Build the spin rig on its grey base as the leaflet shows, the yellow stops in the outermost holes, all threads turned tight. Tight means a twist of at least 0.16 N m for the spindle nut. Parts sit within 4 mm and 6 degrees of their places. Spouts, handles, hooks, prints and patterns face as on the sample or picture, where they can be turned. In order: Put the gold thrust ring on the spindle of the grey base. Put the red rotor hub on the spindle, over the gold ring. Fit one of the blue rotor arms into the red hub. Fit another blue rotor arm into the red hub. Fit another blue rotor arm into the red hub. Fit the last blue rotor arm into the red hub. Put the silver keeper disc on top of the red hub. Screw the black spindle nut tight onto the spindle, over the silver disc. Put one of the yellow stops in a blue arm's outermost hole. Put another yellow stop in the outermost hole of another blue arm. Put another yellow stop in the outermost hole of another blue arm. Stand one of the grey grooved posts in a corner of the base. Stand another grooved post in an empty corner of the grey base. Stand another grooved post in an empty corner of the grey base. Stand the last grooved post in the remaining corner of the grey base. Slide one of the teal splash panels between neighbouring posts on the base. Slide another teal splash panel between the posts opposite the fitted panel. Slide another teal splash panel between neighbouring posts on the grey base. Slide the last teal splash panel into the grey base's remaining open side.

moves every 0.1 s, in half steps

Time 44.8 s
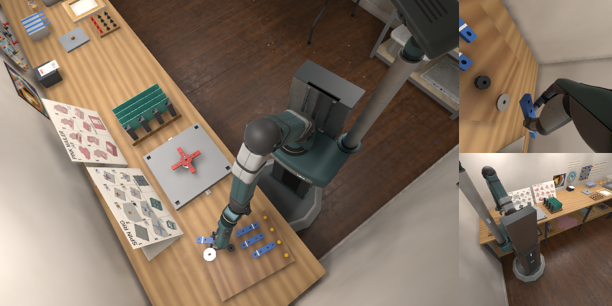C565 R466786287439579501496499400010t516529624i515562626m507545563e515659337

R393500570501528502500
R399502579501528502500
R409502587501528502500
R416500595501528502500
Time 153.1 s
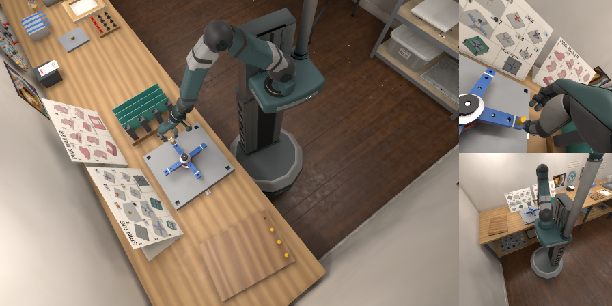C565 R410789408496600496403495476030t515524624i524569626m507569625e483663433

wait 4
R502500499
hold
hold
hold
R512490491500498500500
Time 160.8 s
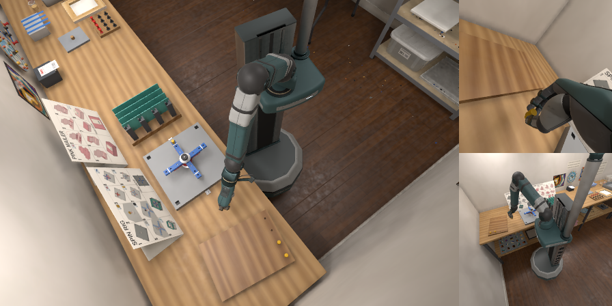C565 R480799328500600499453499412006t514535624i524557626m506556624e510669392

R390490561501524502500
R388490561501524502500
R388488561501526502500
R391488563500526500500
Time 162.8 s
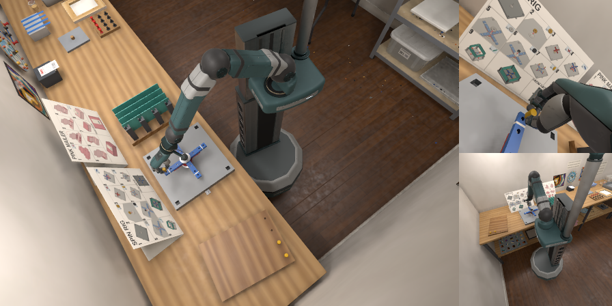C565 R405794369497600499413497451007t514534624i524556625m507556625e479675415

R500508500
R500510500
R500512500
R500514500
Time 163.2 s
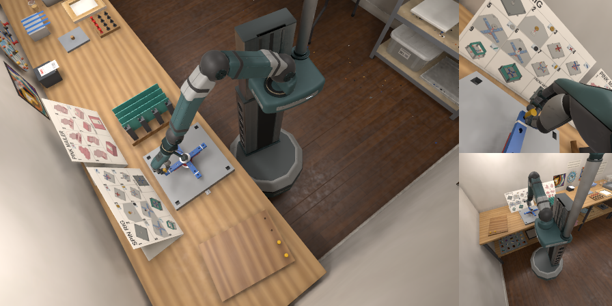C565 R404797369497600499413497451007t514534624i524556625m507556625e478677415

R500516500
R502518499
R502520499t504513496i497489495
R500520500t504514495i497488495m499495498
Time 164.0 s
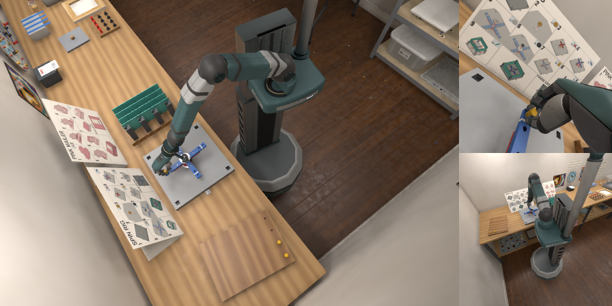C565 R404801369497600499413497451006t514534624i524555625m506555624e477680414

hold
R502502499
R502498499t503515495i497489496m500495498
R500496500t501505499i499496499m500498500
Rt500499500i500501500m500501500
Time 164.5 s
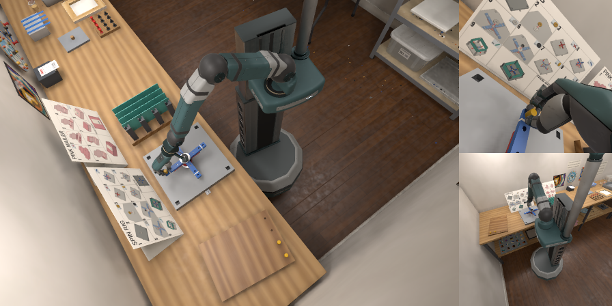C565 R404800369497600499413497451007t514534624i525556625m506556625e477679414

R500498500t500497500i500503500m500503500
R499496498t500495500i500505500m500505500
R499488498t501490500i501513500m500513500
R500478500i499511500m500510500
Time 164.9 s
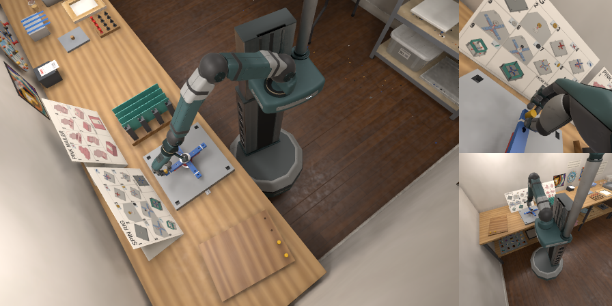C565 R404799369497600499413497451020t514528624i525562625m506562625e477679414

R500470500t501497500i499506500
R500466500
R500466500
R502470499
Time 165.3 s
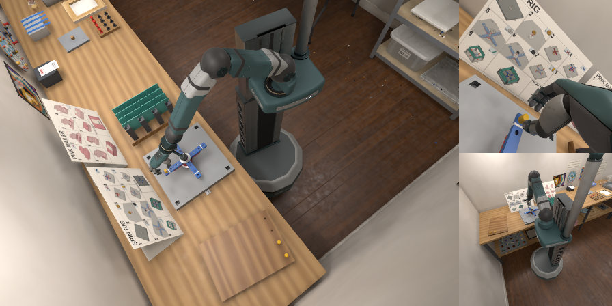C565 R404792369497600499413497451029t515524624i524569625m506568625e480674415

R500482500
R500494500
hold
hold
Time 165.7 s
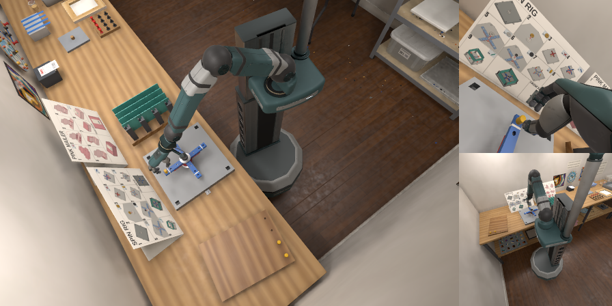C565 R404790369497600499413497451029t515525624i524568625m506568625e481673416

R518502489502496499500
R539504475502492499500
R566506459500488500500
R587506445500484500500
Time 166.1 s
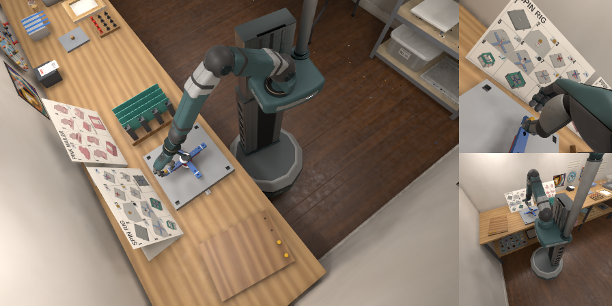C565 R412790364497600499416497446029t515525624i524568625m506569625e484671413

R599508438499480498500
R605510434499478498500
R606510432499478498500
R606510432499478498500
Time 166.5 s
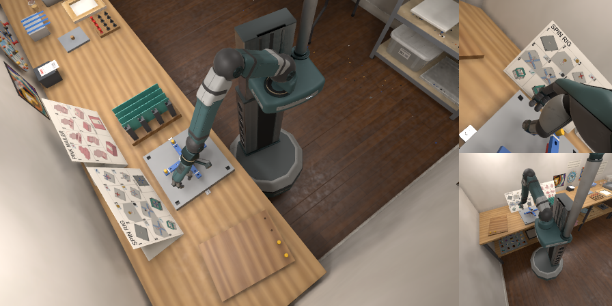C565 R434792351498600499426498433029t515525624i524568625m506569625e492668407

R606510432499476498500
R606510432500476500500
R606510432501476498500
R606510432501476498500
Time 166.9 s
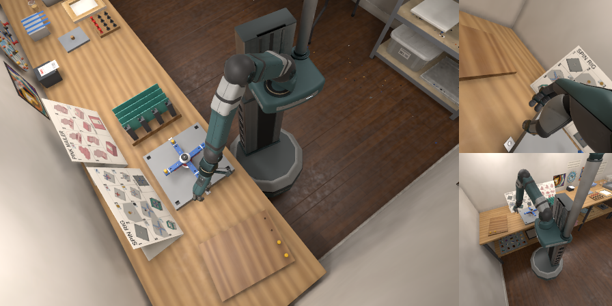C565 R457795337499600499439499421029t515525624i524568625m506569625e501668399

R608510432500476500500
R608510432500474500500
R608510433500476500500
R608510433499476498500
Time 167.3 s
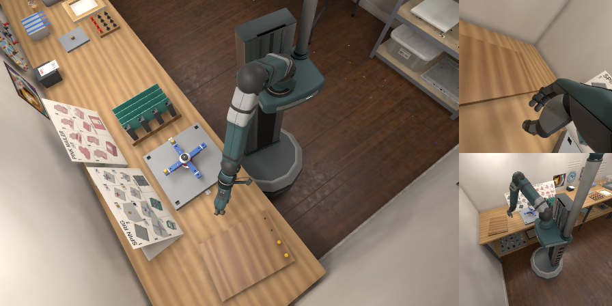C565 R479797323499600499455499411029t515525624i524568625m506569625e510669391

R606510432499476498500
R606508434500476500500
R608508433500476500500
R608510433499478498500
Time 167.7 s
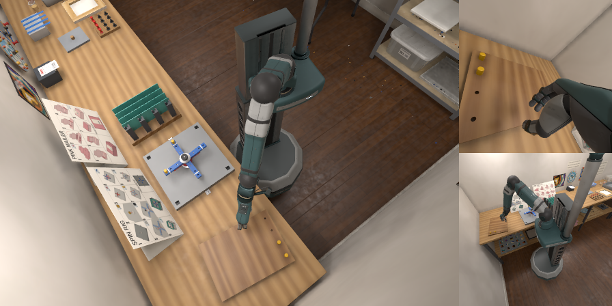C565 R502799309499600500472500404029t515525624i524568625m506569625e521673384

R606510434499478498500
R607510436500478500500
R605508436500480500500
R598510440499482498500
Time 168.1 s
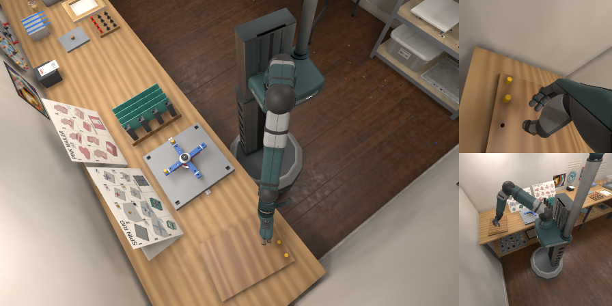C565 R524801295500600500488500401029t515525624i524568625m506569625e531679378

R571516458499488498500
R543520476500492500500
R522514490
hold
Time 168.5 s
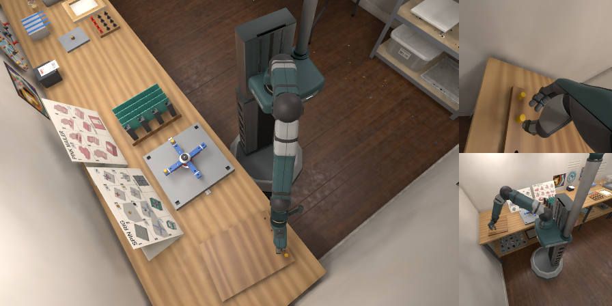C565 R535805289500600501495501400029t515525624i524568625m506569625e536684374

R502500499
hold
hold
hold
R498514501
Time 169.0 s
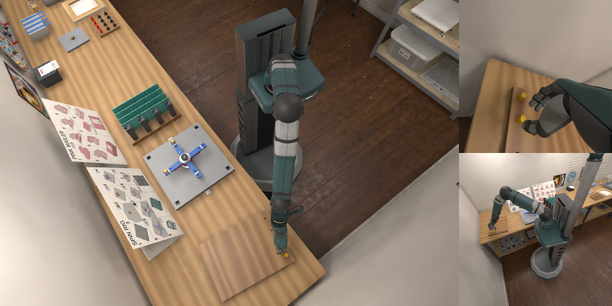C565 R535805289500600500495500400029t515525624i524568625m506569625e536684374

R498530501
R500538500
R500536500
R500530500
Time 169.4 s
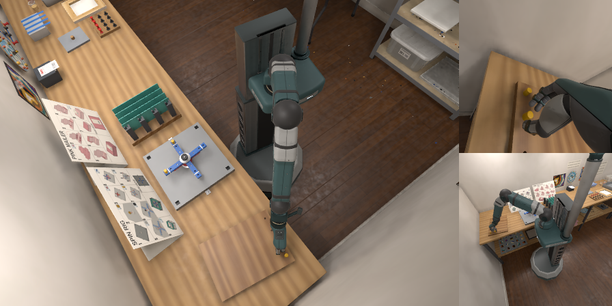C565 R535813289500600500495500400029t515525624i524568625m506569625e536689371

R500520500t500505500i499495500m500496500
R500512500
Ri500494500m500496500
Rt500504500i500495500m500496500
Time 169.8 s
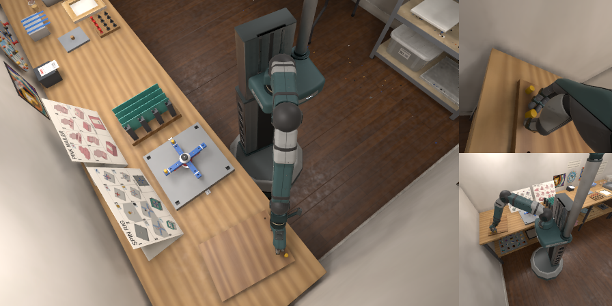C565 R535815289500600500495500400019t515529624i524563626m506564625e536692370

Ri500495500m500496500
Rt500503500i500494500m500496500
Rt500504500i500494500m500496500
Ri500494499m500496500
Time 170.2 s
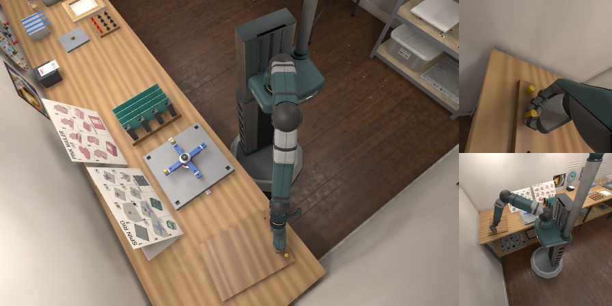C565 R535815289500600500495500400012t515532624i524557626m506560625e536692371

Rt500499500i500499499m500496500
Rm500495500
Rt500506498i499497499m500499499
Rt501515496i498493498m500497498
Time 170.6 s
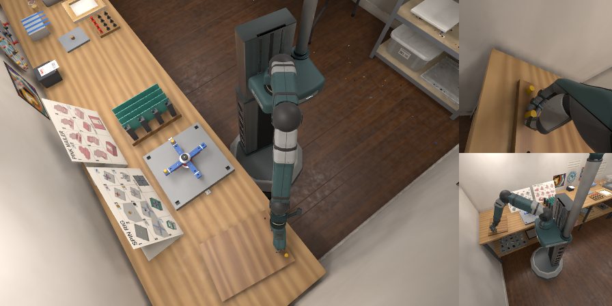C565 R535815289500600500495500400010t515531624i524556625m506556625e536692371

R500492500t502519494i498491497m499495497
R500478500t502516495i498491497
R500466500
R500458500i498490497m500494497
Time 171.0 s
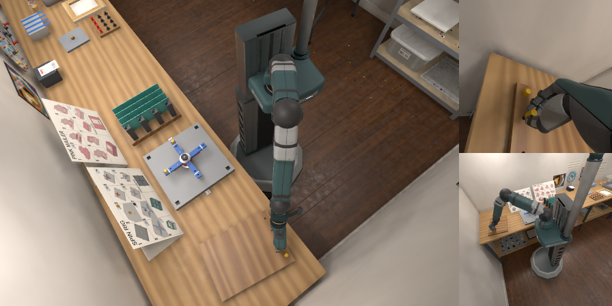C565 R535810289500600500494500400007t515534624i524556626m506557625e536689372

R500460500
R500466500
R500480500
hold
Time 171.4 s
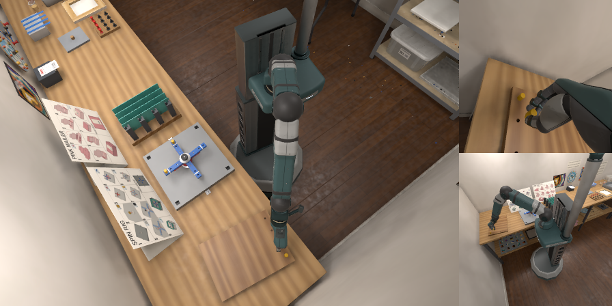C565 R535804289500600500494500400007t515534624i525555626m506557625e536684374

hold
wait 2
R486498518500504500500
R471496539498506501500
R453492564498510501500
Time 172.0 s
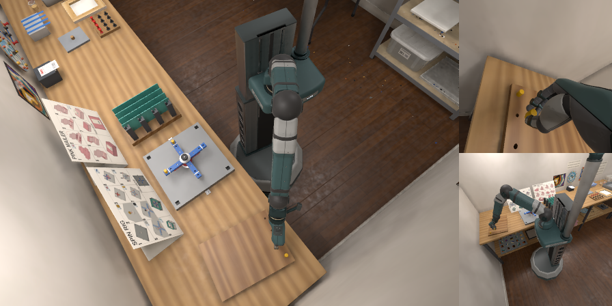C565 R533804291500600500493500400007t515534624i525555626m506557625e535681376

R438490585498514501500
R429490596498516501500t502516495i497490496m500494497
R425490599500518500500t503518494i497489495m500493496
R423490599500520500500t503520493i497488495m500492496
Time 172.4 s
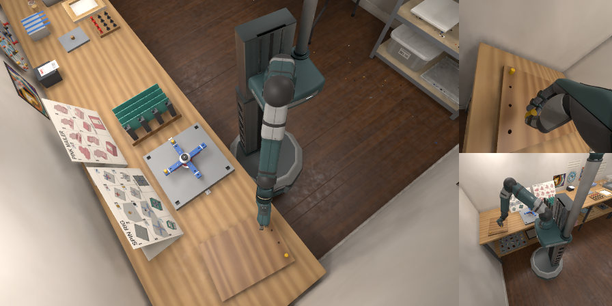C565 R518801312500600498481498402007t515534624i524555626m506557625e528672383

R423490599498522501500t503521493i497487495m499491496
R422490602498522501500
R422490602501524502500
R421490600500524500500
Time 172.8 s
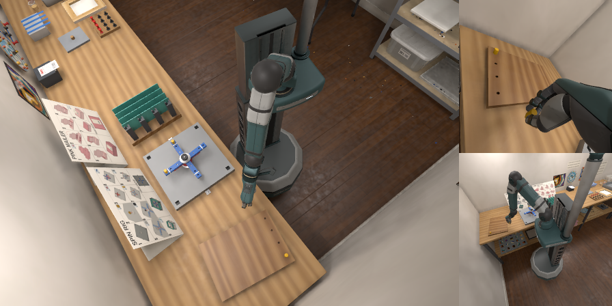C565 R502799334499600496464496407005t514536624i525554626m505557625e519664392

R421492600501526502500
R422492602501528502500
R420490602499530502500
R420490602499532502500
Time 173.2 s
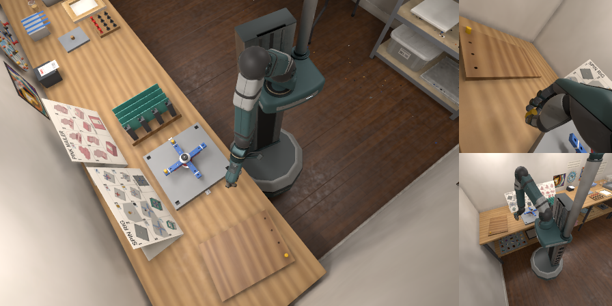C565 R486797355498600495446495416005t514536624i525554626m505557625e510660401

R420490602501532502500
R420490604501534502500
R420490604501534502500
R419490605501536502500
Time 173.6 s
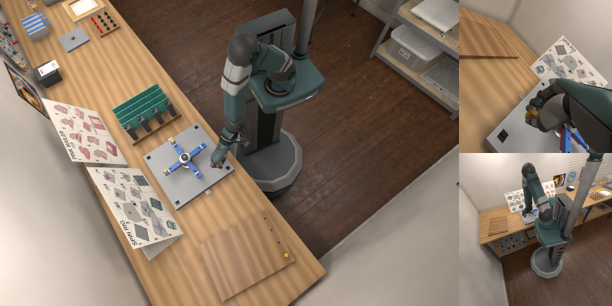C565 R470795376496600495427494432005t514536624i525554626m505557625e502657412

R418490603499536502500
R422490602499534502500
R427492596501532502500
R444502575501524502500
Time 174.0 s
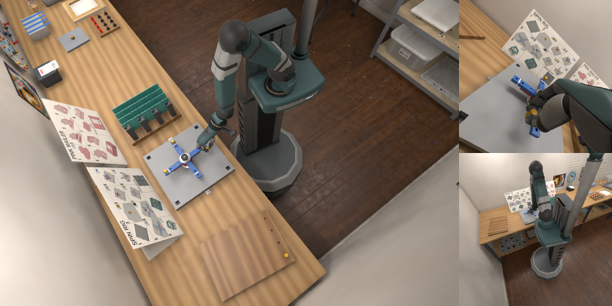C565 R454792397494600495412492453005t514536624i525554626m505557625e495656424

R464510549501516502500
R480510526t504519493i496487494m500490495
Rt504513496i496490496m501493497
hold
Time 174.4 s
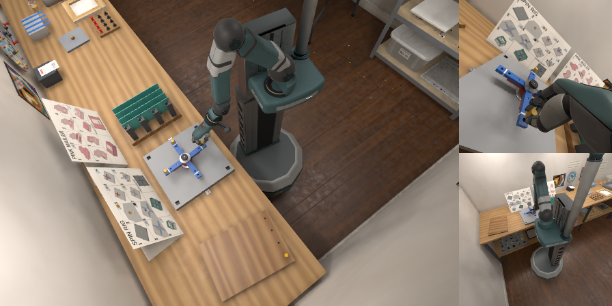C565 R449794403493600496409492459005t515535624i525554625m506557625e492657427

hold
Rt503514495
hold
R499500502
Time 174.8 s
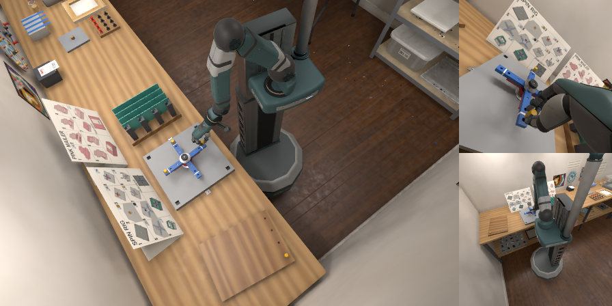C565 R449794403493600496409492459007t515534624i524555626m507557625e492657427

R495502505500502500500
R495504505t502516494m499493496
R497506503i497489495
R500508500
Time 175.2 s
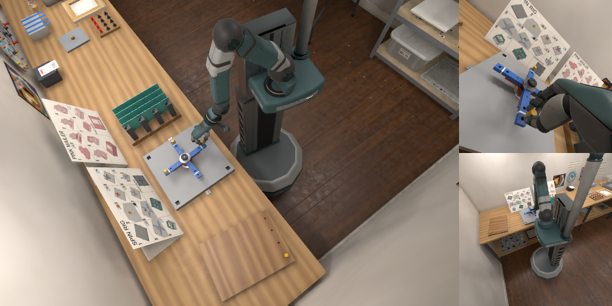C565 R448795404493600496409492460006t515535624i524555626m506557625e491658427

R500510500
R500510500
R500510500
R500512500t503517494m500492496
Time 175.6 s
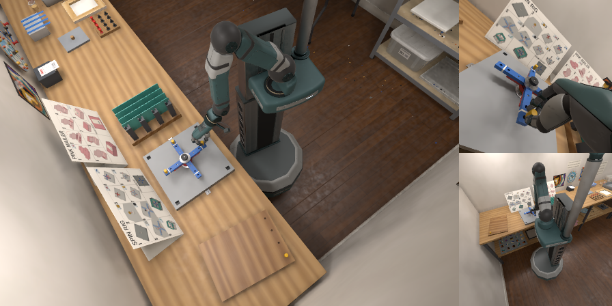C565 R448797404493600496409492460006t515535624i524555625m506557624e489660427

R500516500
R500520500t502517494
R500524500t502520493i497488495m500492496
R499524498m500491496
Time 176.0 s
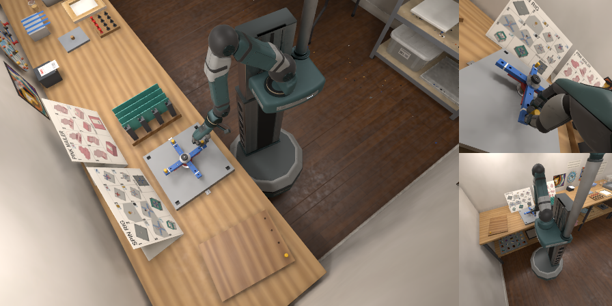C565 R448799404492600496409491460005t517535624i523551624m506558624e486663425

Ri500497499m499488495
Rt501516494i499494498m500496499
Rm500498500
Rt499498502i501500501m501502504
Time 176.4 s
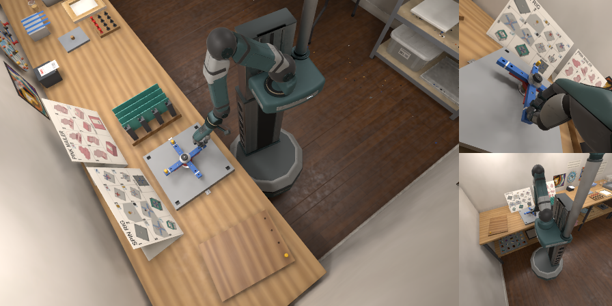C565 R448801404493600496409492460000t516543622i523551624m506549621e485664425

R500500500t499499502
R500498500
R502498499t499487501i502514501m500513501
Rt499479500i500517500m501518501
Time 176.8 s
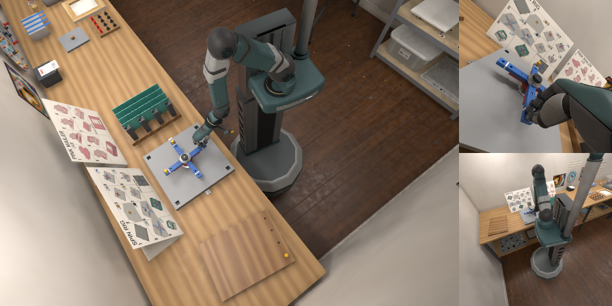C565 R448801404493600496409492460000t515539624i524554626m507554625e486663425

R501498502t500478499i500515500m500515500
R501498502t500489500
R500494500t500499500m499503500
R499486498t500504500
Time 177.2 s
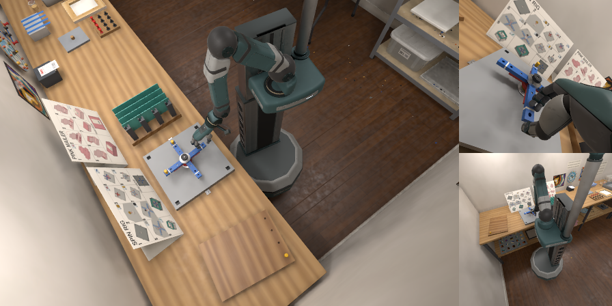C565 R448800404493600496409492460033t515521624i524569626m506569625e486663425

R500476500t500504500
R500468500
R500464500
R500466500
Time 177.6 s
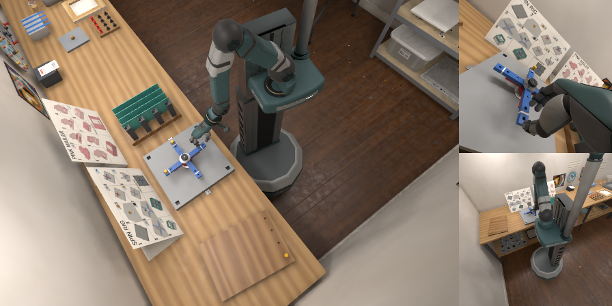C565 R448794404493600496409492460030t515524624i524569626m506569625e492657428

R500474500
R500488500
R500496500
R500500500
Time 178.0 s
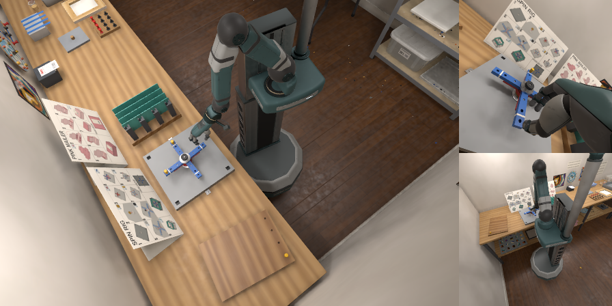C565 R448790404493600496409492460030t515525624i524569626m506569625e495654429

hold
R501500498
R514502482500494500500
R527504462500488500500
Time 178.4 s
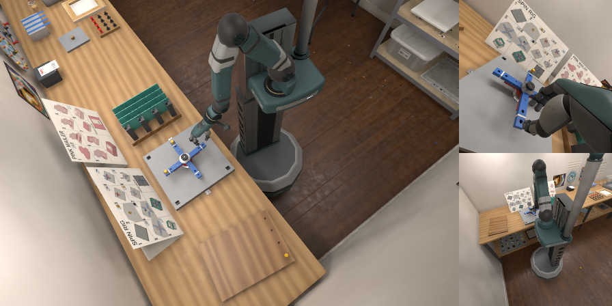C565 R449790402493600496410492458030t515525624i524569626m506569625e495654428

R546506434501478498500
R563508411501470498500
R572508400499466498500
R575508395499464498500
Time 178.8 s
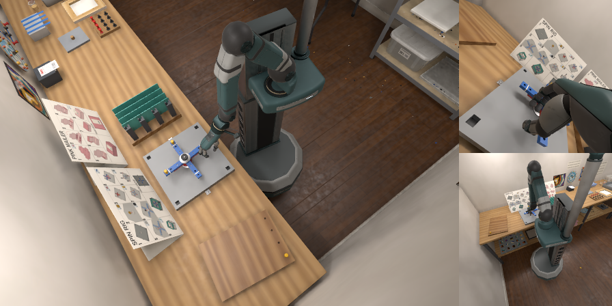C565 R459792389494600496418493443030t515525624i524569626m506569625e499655419

R577508392499464498500
R577510392501464498500
R579510392501466498500
R579508392499468498500
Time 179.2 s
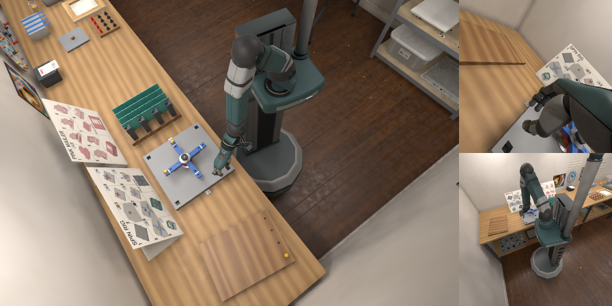C565 R477794364497600496438495422030t515525624i524569626m506569625e507657407

R580508391499468498500
R580508391499470498500
R579508392499472498500
R579510394502472499500
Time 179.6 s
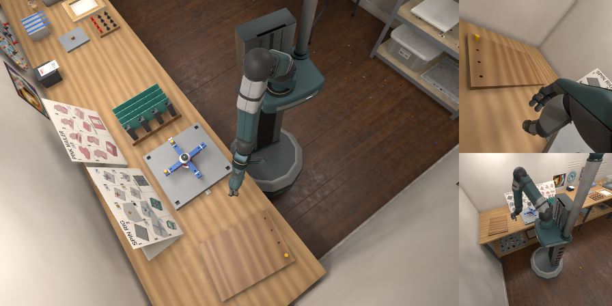C565 R493796342498600496457496410030t515525624i524569626m506569625e515661397

R581510393502474499500
R581508393499476498500
R579508394499478498500
R579508394500478500500
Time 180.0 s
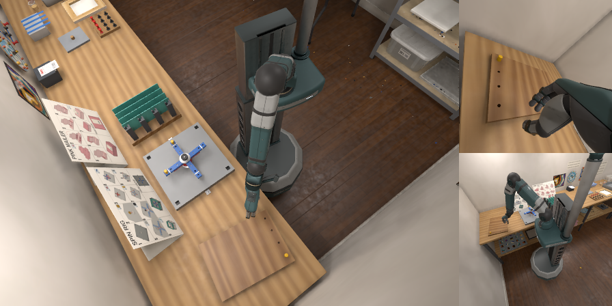C565 R510798319499600498474498403030t515525624i524569626m506569625e524667387

R579508394500480500500
R579508394499482498500
R578508396502484499500
R578510396502484499500
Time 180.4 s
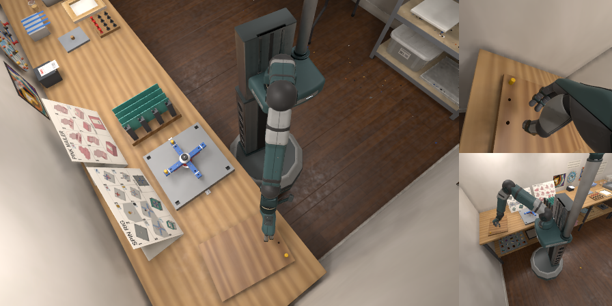C565 R526800297500600499488499401030t515525624i524569626m506569625e532677379

R576508397500486500500
R570508405500488500500
R552516430500490500500
R532520458
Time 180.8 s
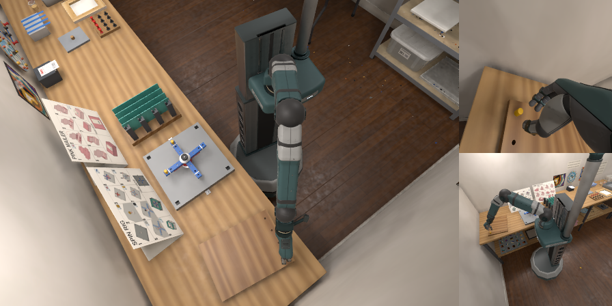C565 R539802279500600501497501400030t515525624i524569626m506569625e539690371

R516514481
hold
R502500499498500501500
hold
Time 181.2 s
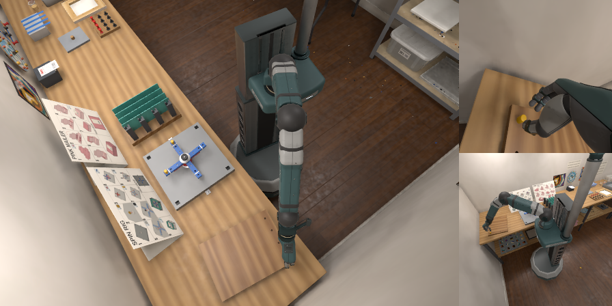C565 R542805276500600500499500400030t515525624i524569626m506569625e540693370

hold
hold
R498498499
hold
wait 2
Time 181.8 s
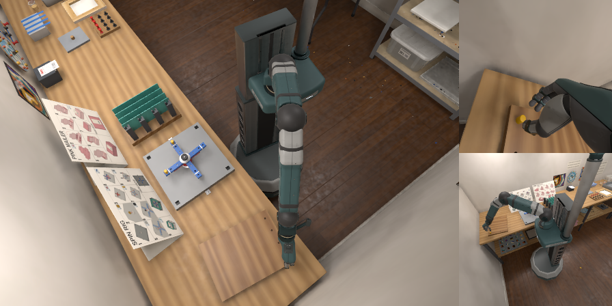C565 R542804275500600500499500400030t515525624i524569626m506569625e540693370

R500516500
R498530501
R500538500
R500538500
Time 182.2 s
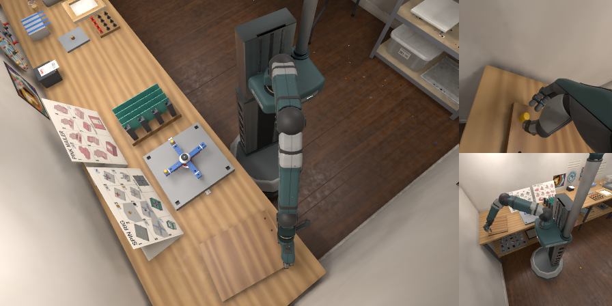C565 R542809275500600500499500400030t515525624i524569626m506569625e539697369

R501530502
R500520500t500504500i499494500m500495500
R500512500
Rt500504500i500494500m500495500
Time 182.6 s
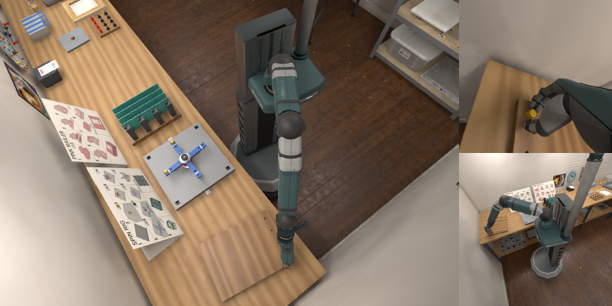C565 R542815275500600500499500400023t515527624i524565626m506565625e539701367

Rt500504500i500494500m500495500
R500500500t500504500i500494500m500495500
Rt500504500i500493500m500495500
Rt500504500i500493499m500495500
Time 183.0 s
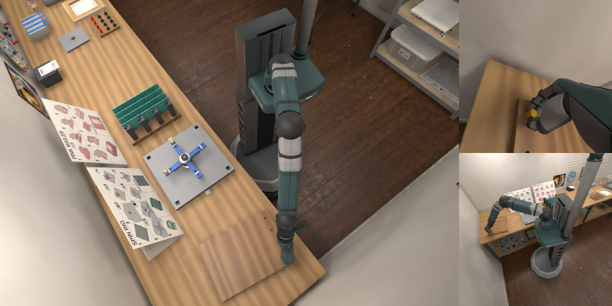C565 R542815275500600500499500400012t515532624i524558626m506559625e539701367

Rt500499500i500496499m500495500
Ri500499499m500495500
Rt500503499i499498499m500500499
Rt501512497i499495498m500498498
